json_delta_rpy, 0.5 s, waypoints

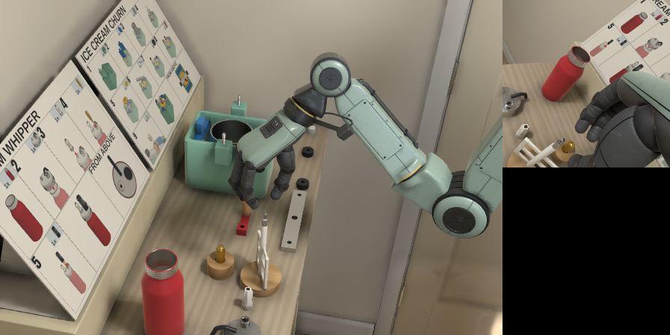R 542 100 217, 0 -1 -100, 71 70 0, 28, tips 20 32 148, 31 79 150, 8 79 150, -13 48 80. Camera 185 1074 1068, 29 -74 -60, -92 -40 4

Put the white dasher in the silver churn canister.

{"arm": {"position": {"x": -11.6, "y": 17.1, "z": -0.8}, "rotation": {"roll": 0.4, "pitch": 0.0, "yaw": -1.2}, "grip": 0.21, "thumb": {"thumb_x": 0.3, "thumb_y": 1.2, "thumb_z": 0.2}, "index": {"index_x": -0.2, "index_y": -0.5, "index_z": 0.1}, "middle": {"middle_x": 0.0, "middle_y": -0.7, "middle_z": -0.6}, "ring": {"ring_x": 0.0, "ring_y": -0.5, "ring_z": 0.6}}}
